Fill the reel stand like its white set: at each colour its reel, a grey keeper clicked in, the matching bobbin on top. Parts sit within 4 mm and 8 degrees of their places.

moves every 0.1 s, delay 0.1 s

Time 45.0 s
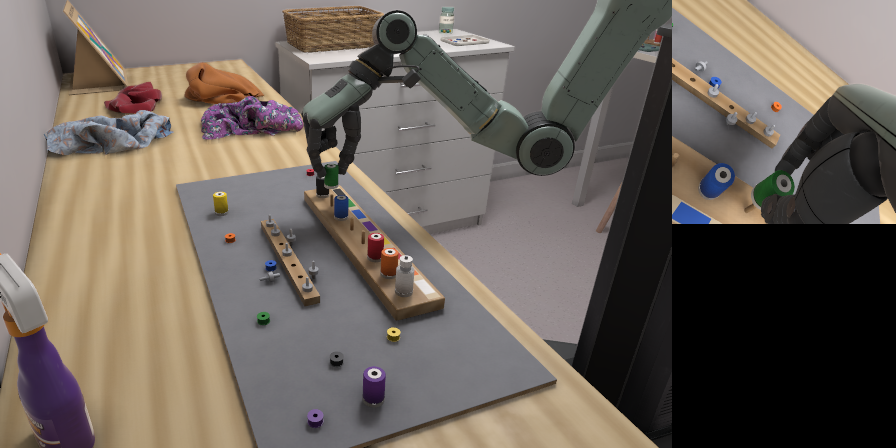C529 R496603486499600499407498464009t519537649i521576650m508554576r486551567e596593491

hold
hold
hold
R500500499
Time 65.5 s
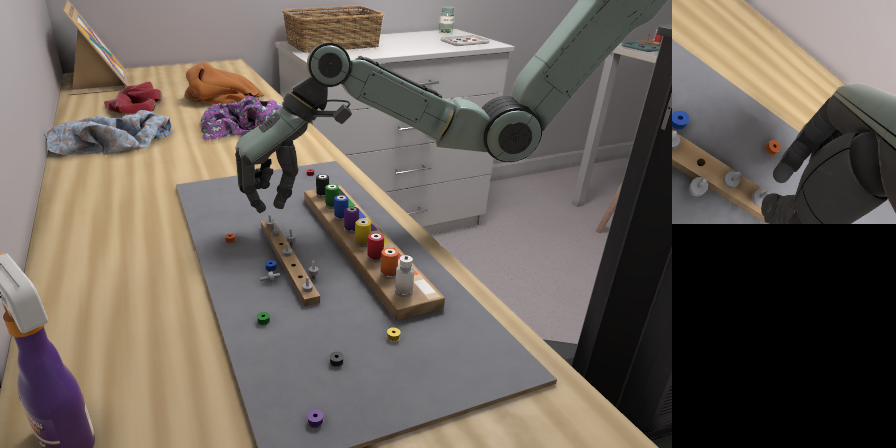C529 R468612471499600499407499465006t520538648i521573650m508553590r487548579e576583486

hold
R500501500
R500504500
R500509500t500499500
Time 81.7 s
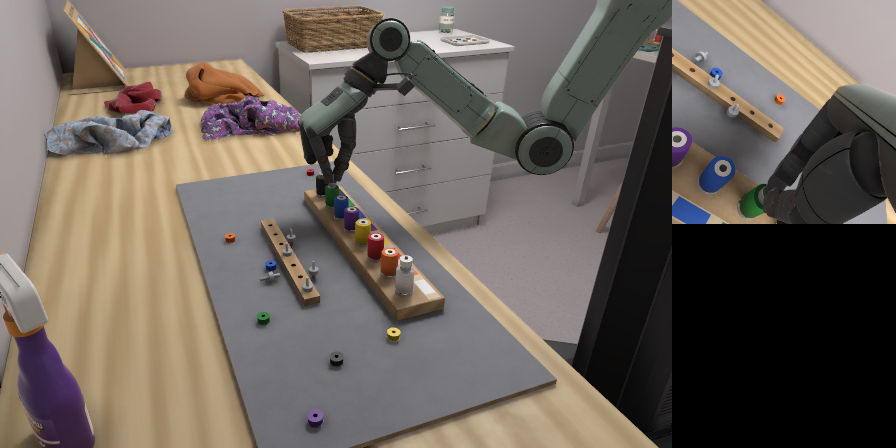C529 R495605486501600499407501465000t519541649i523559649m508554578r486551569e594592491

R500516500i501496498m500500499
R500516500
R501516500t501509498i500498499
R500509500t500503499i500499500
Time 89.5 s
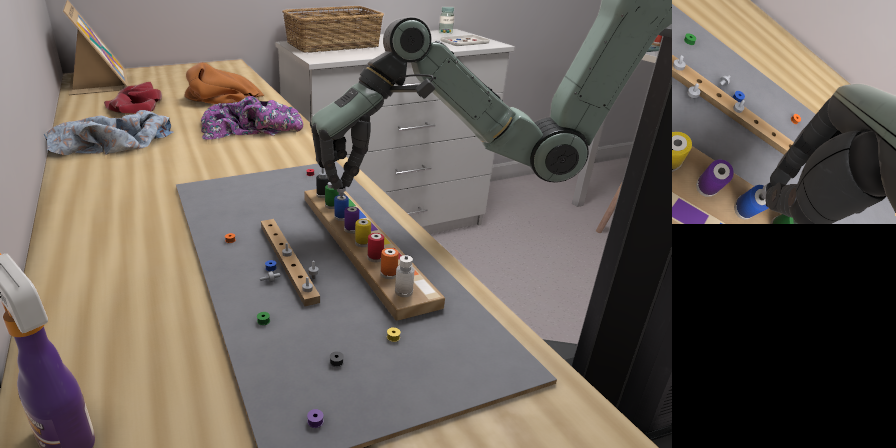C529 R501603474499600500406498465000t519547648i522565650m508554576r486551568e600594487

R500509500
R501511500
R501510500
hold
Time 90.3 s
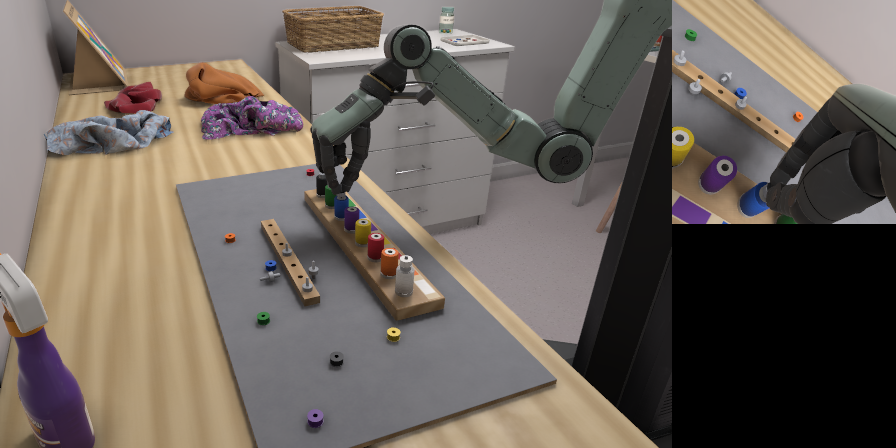C529 R501605474498600500406498465000t518547648i522565650m508554576r486551568e601594487

R503520500
Rt501507498i501493497
R501508500t500503499i500498499
R499500500t500501500i500501500
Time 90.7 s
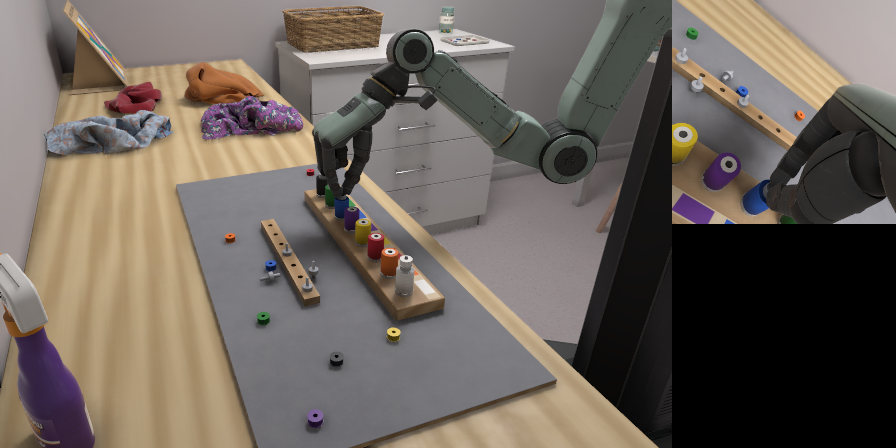C529 R501606474497600499407497465000t518547648i522565650m508554576r486551568e602595487

R499499500t500499500
Ri500501500
R501500500t501499500i500501500
Rt500497500i499503500
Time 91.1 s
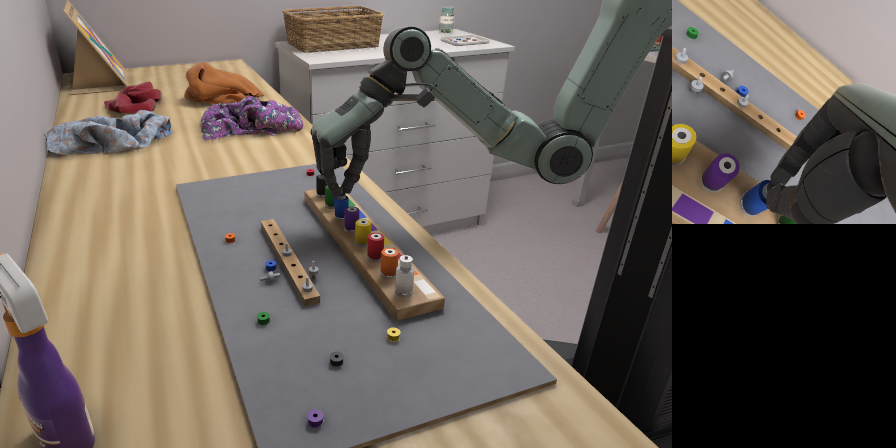C529 R501606474498600500406498465000t518545648i522566650m508554576r486551568e601595487

Ri499504500
R500499500t500499499i499503500
R500493500t500497500i499506500m500500502r500499502
R499486498t501496500i499506500m500501505r500498506
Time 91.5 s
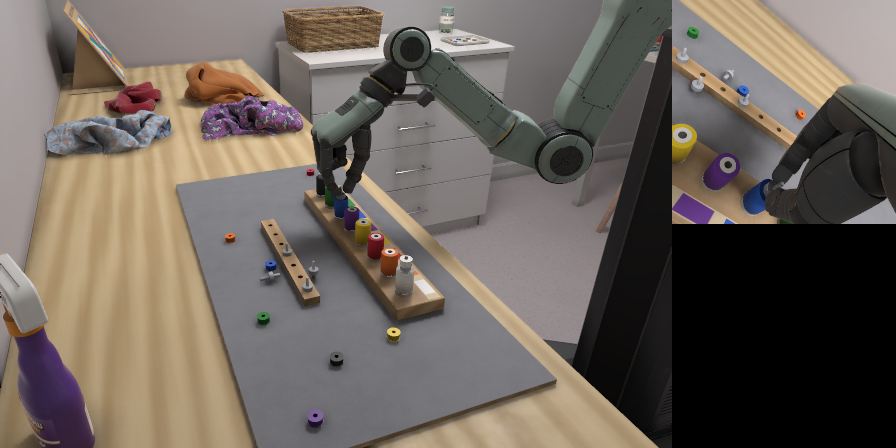C529 R501606474499600500406499465000t518543648i521570650m508554576r486551568e601594487

R493479491i499504500m500499505r500499506
R485478482t501497500i500501500m500499509r500499507
R478492473m499499505r500499506
R473509466m499501504r500499505
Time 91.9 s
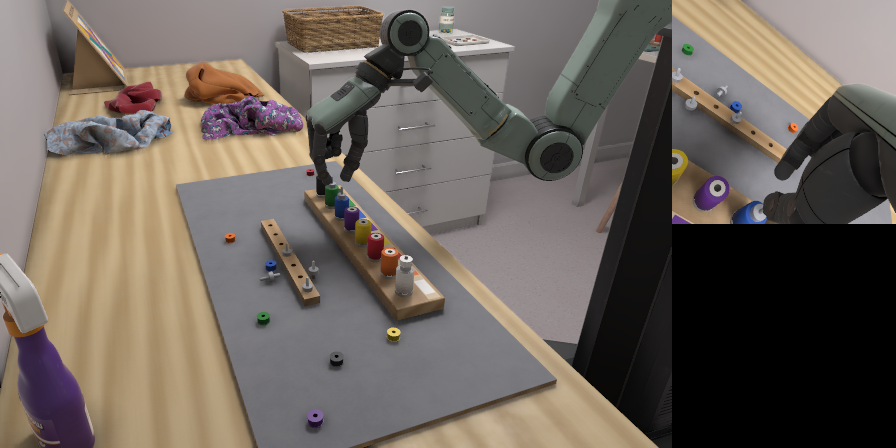C529 R498598470498600500406498465006t519539648i521575650m508553582r486550574e594592486

R472518464m500500503r500499503
R472522465m500500503
R474523467r500500501
R476522470m500500502
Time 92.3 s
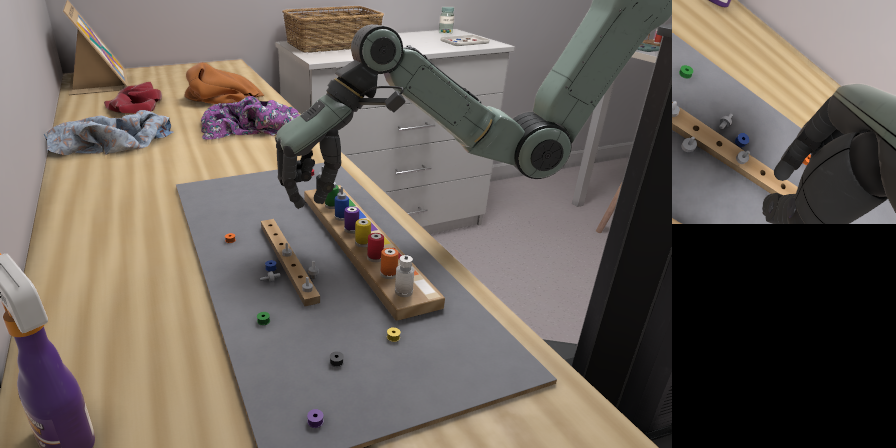C529 R484606454500600500406500465006t519539648i521574650m508553588r487548579e585588479

R483518478
R490512488
R496506495
hold
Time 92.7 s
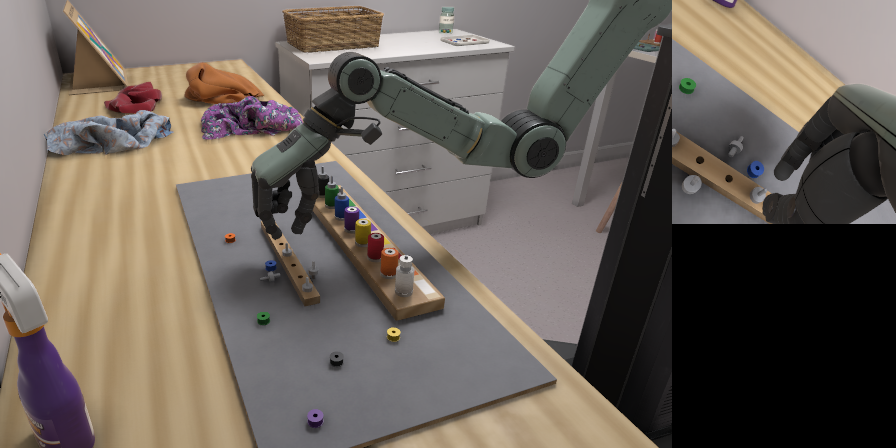C529 R478612446499600500406499465006t519539648i521574650m508553589r487549580e583587477

hold
hold
hold
R500505501
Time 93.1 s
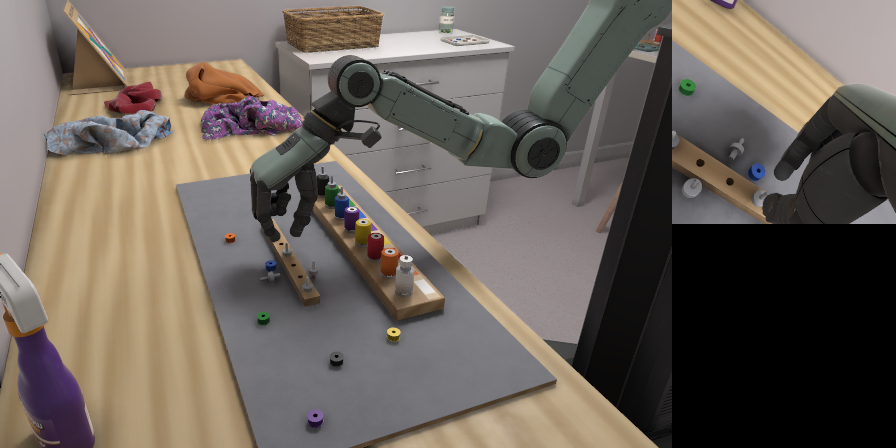C529 R478612445499600500406499465006t519539648i521574650m508553589r487549580e583587477

R500511501i500499500
R500513500t500503500i500496500
R500511500i500496500
R501508500i501495500
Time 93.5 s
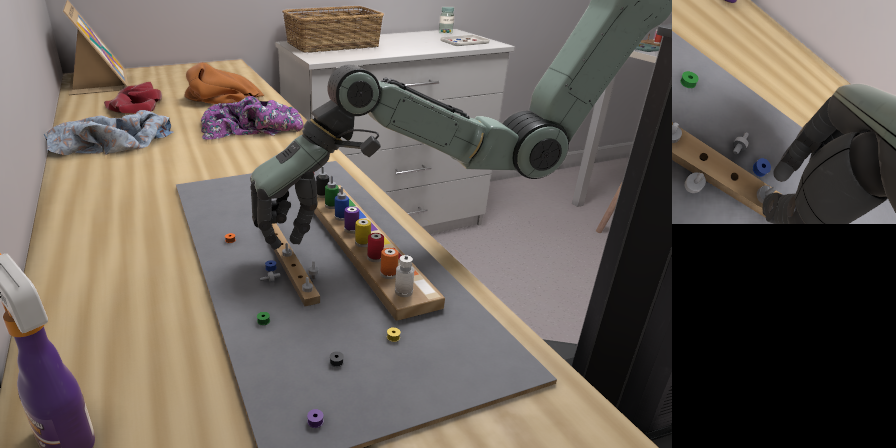C529 R478617446499600500406499465003t519541648i521571650m508553589r487549580e585588477

R500504500t501503500i501495500
hold
R500500500t500503500i500495500
Rt500503500i500495500
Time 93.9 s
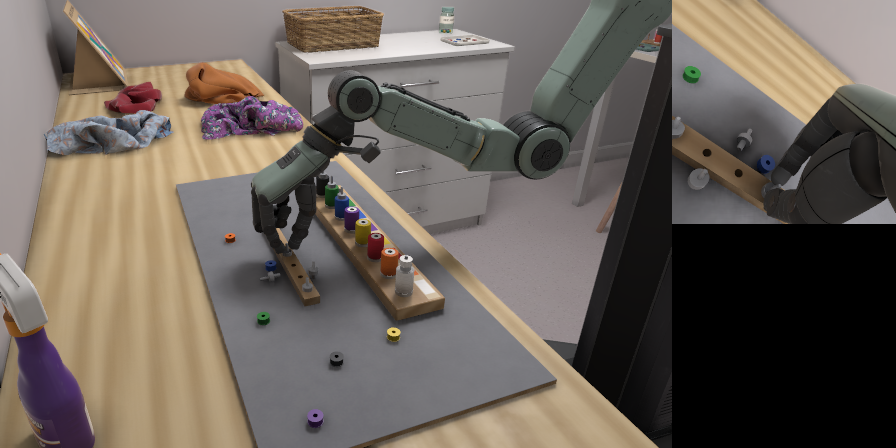C529 R478618446499600500406499465000t520543648i522567650m508553589r487549580e585588477

Rt500503501
Rt501500500i500498499
Rt501504499i501495498m500500499r500500498
R500500500t501508497i502491497m500500496r500500496
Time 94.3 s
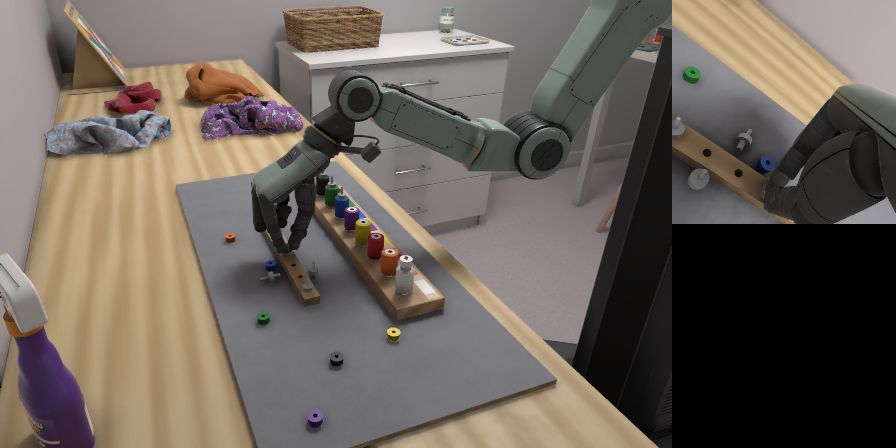C529 R478618446498600500406498465000t520544649i522565651m508553589r487549580e585588477

R500492500t501509497i502490497
R502482501t501510497i502490497m500500496r500500496
R510471506i501490496m500500496r500500497
R521465513m500500496r500500497
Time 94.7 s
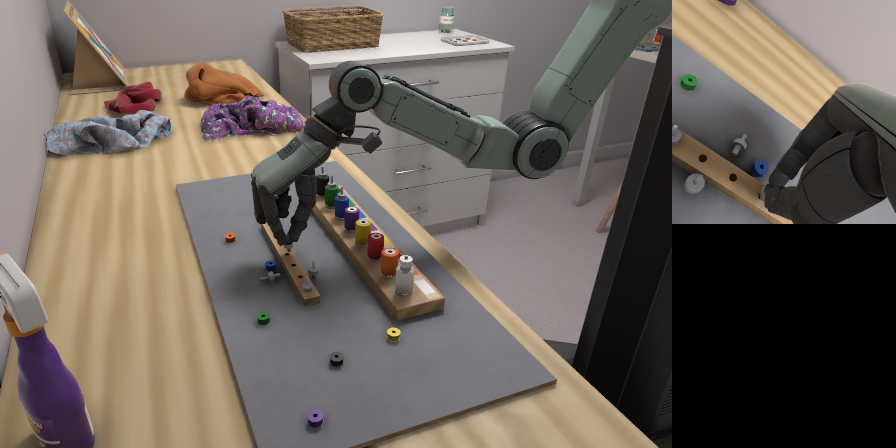C529 R479611447498600500406498465000t519545648i523563650m508553584r487549574e585588477

R532470521m500500496r500501497
R540479526
R545488528m500500496r500501497
R543494527
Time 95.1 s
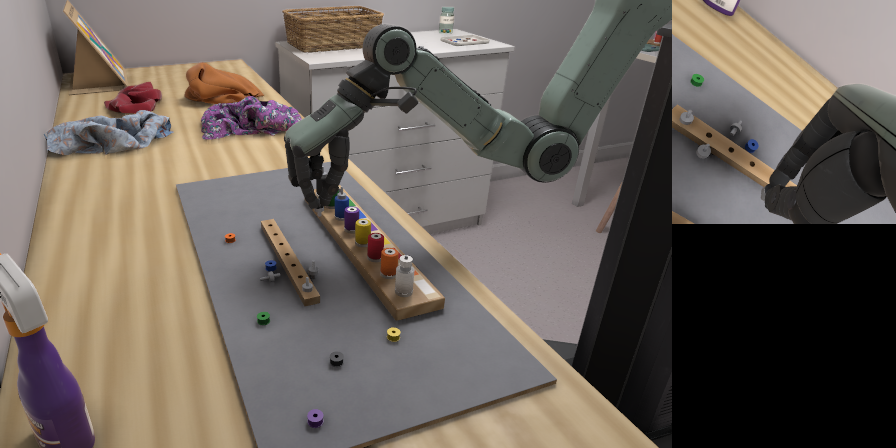C529 R496601457497600499406497465000t519545648i522563650m508553580r487550571e594592482

R531502520m500500497r500501497
R518506512m500501497
R508506506
Rr500501499
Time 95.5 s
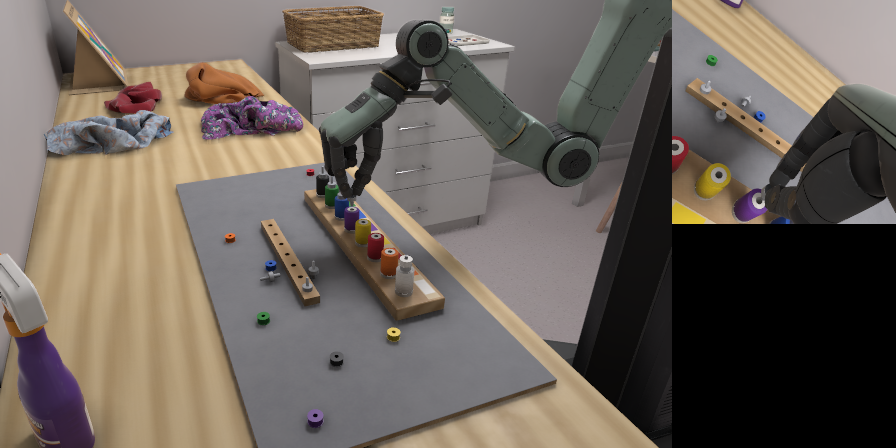C529 R505602463498600499406498465000t519545648i522563650m508554576r486551568e603595484

hold
hold
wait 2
R499500499
R498501499
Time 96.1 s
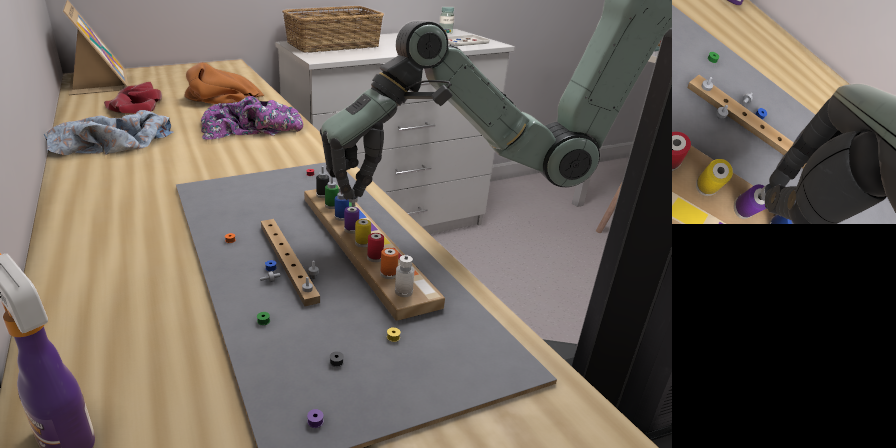C529 R505602463499600500406499465000t519545648i522563650m508554575r486551568e602595484

R498502499
R499503500
R500504500
R501506500
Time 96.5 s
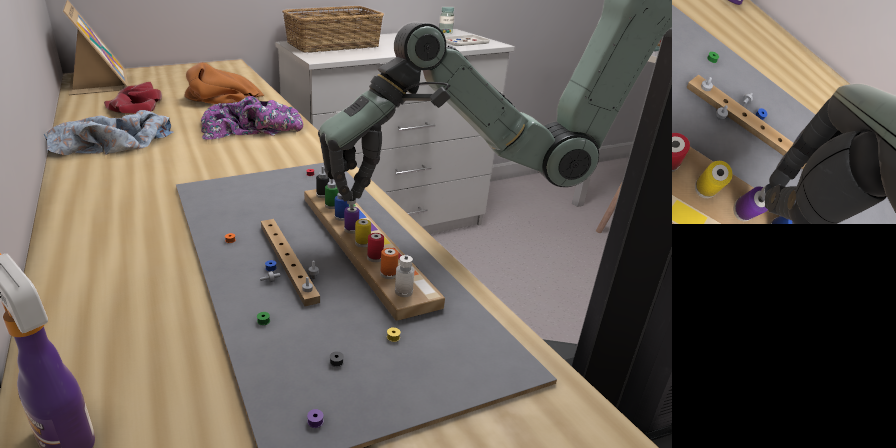C529 R505603463499600500406499465000t519545648i522563650m508554575r486551568e602595484

R501508500
R501510500
R500509500
hold
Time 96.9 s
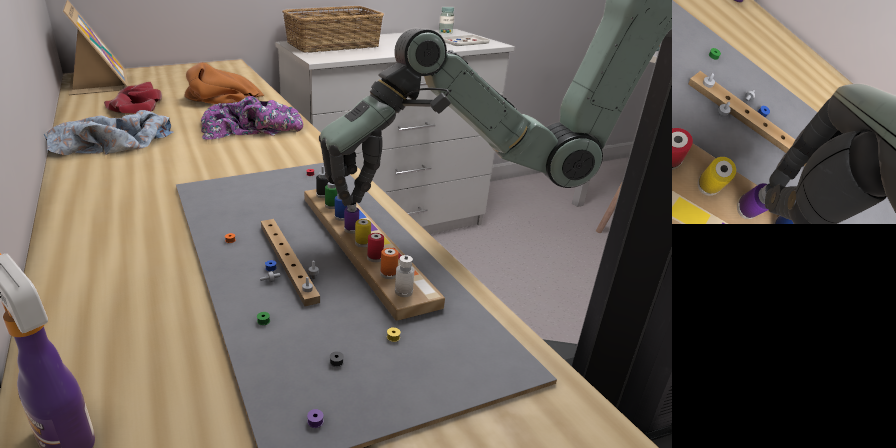C529 R505605463498600500406498465000t519545648i522563650m508554575r486551568e604595484

hold
R501512500t503509497i501491497
R502517500
R502518500
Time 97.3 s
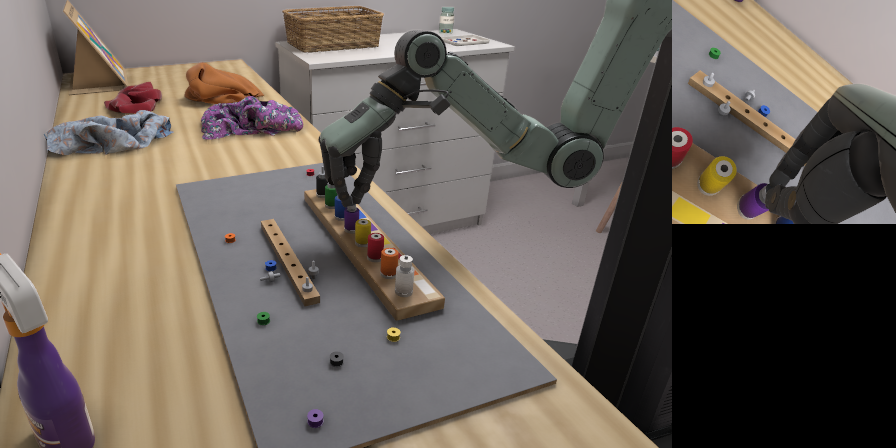C529 R505606463498600499406498465000t519545648i522563650m508554575r486551568e605595484

R502516500t501507498i501493498
R501508500t500502499i500497499
R500500500t500499500i500500499
R500499500i500500499
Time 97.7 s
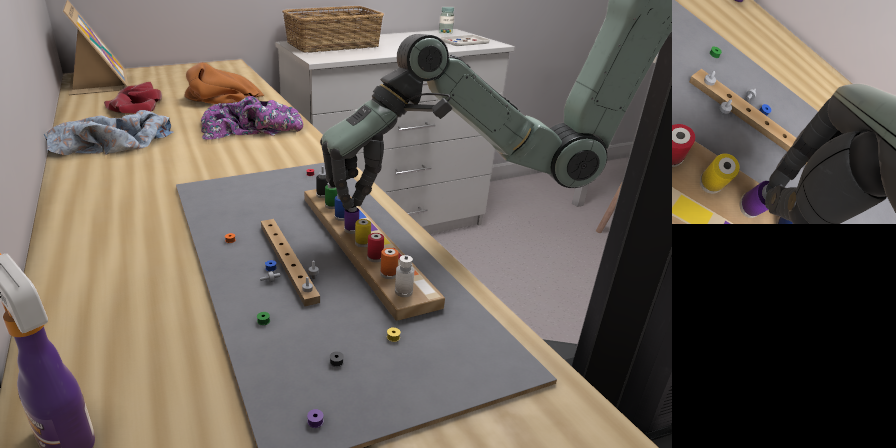C529 R505606463497600499407497465000t518545648i522563650m508554575r486551568e605595484

Rt501499500i500501500
R501499500i500501500
Rt501498500i500502500
Rt500498500i500503500
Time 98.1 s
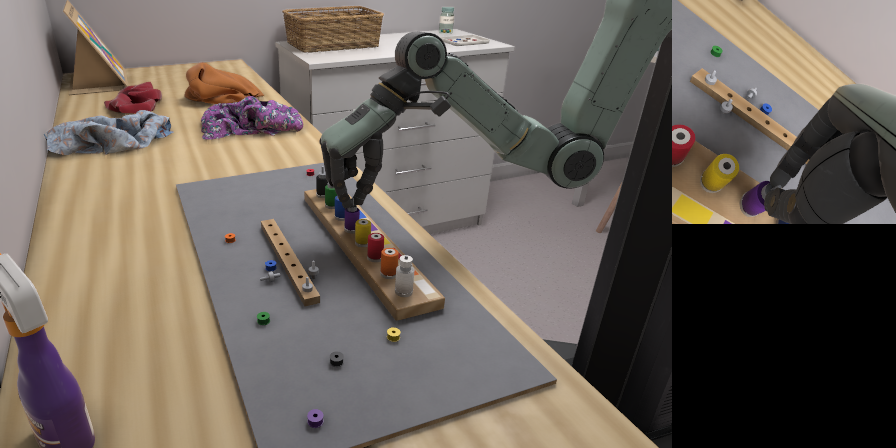C529 R505606463498600500406498465000t519542648i522565650m508554575r486551568e605595484

hold
Ri499504500m500500502r500499504
Rm500498509r500499506
R500496500t501497501i499506501m500499506r500499506
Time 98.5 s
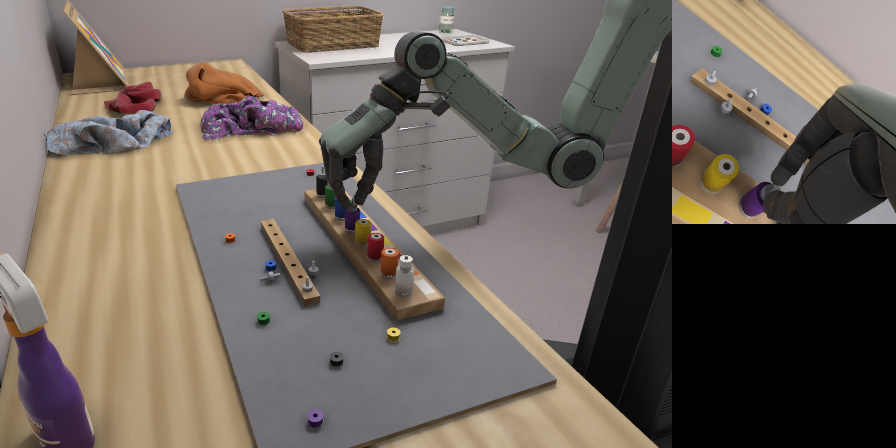C529 R505606463499600500406499465001t519541648i522568650m508554576r487551570e605595484

R500488500i499505501m500499509r500499506
R496484492m500500506r500499506
R487486475t500499500i500502500m500500506r500498505
R479494461r500499503
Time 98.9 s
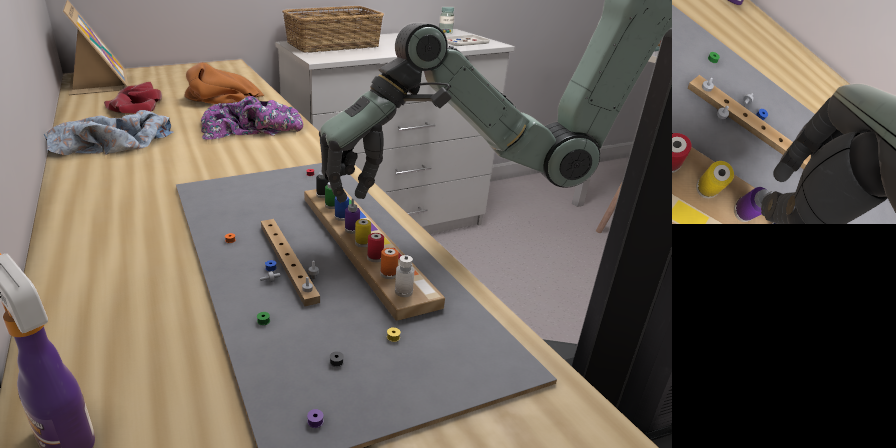C529 R504602461498600500406498465006t520538649i521573650m508552586r487549577e602595484

R476506455m500500502
R476516454
R478523457
R483524466
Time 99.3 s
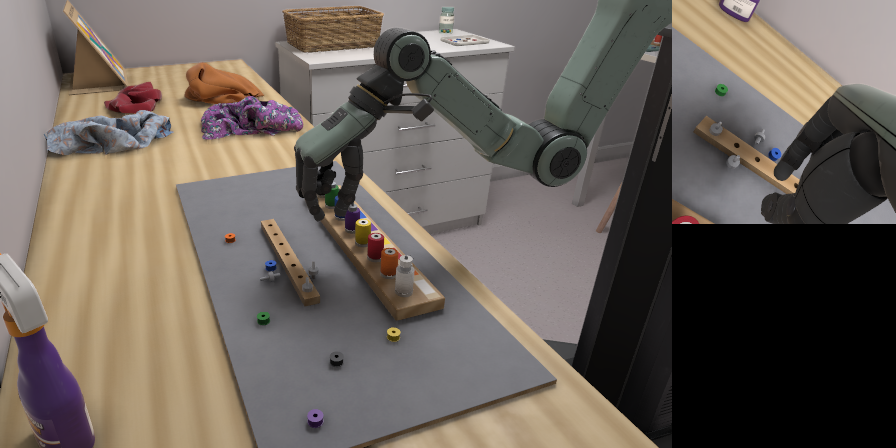C529 R494603443499600500406499465006t520538649i521574650m508552589r487548579e592591477

R489522480
R495516491
R499508498
hold
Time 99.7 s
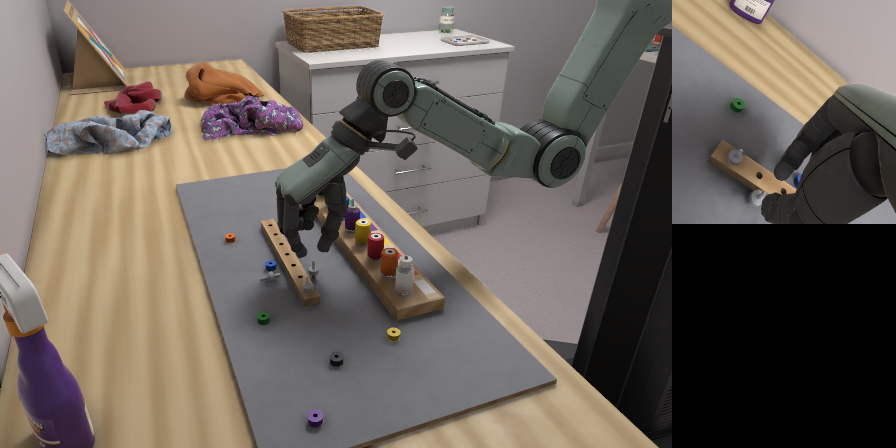C529 R489612433499600500406499465006t520538649i521574650m508552589r487548579e591590473

hold
hold
R500506500
R501510500t500502500i500498500
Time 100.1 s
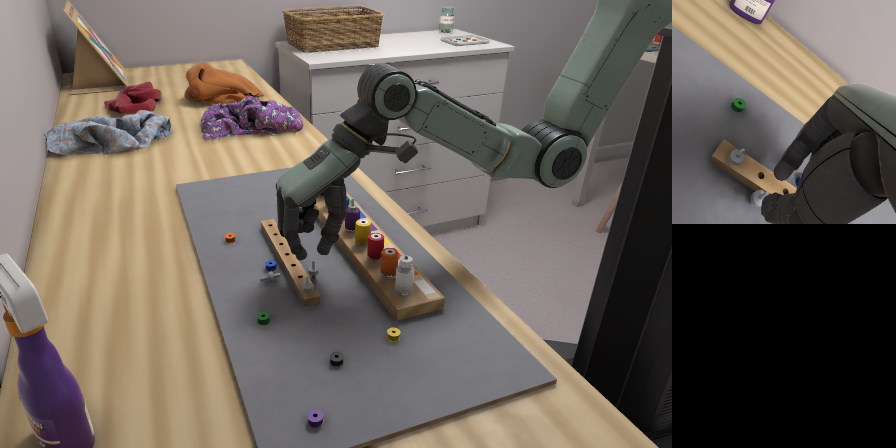C529 R489613433499600500406499465006t520538649i521574650m508552589r487548579e591590473

R501512500t500505500i500495500
R500511500i500494500
R500508500t500505500i501494500
R499504500t500504500i501494500
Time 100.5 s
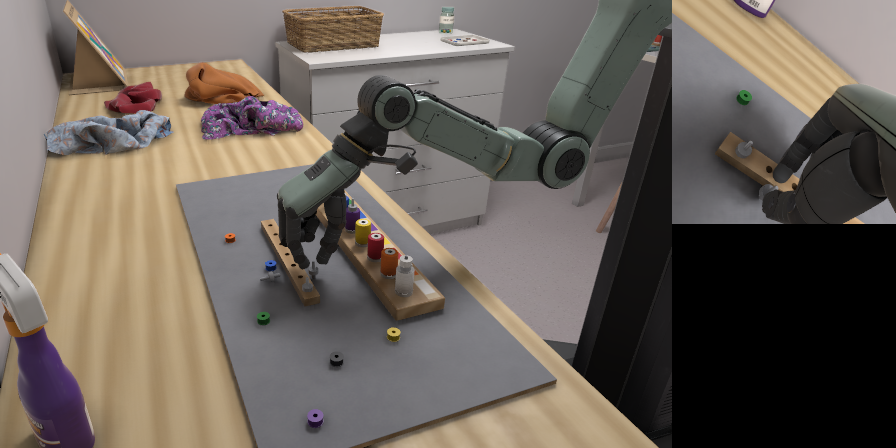C529 R489618433499600500406499465000t520542649i521570651m508552589r487548579e593591474

Rt500504500i501494500
R500500500t500504500i501495500
Rt500502499i500497499
Rt500506498i501494497m500500498r500500499
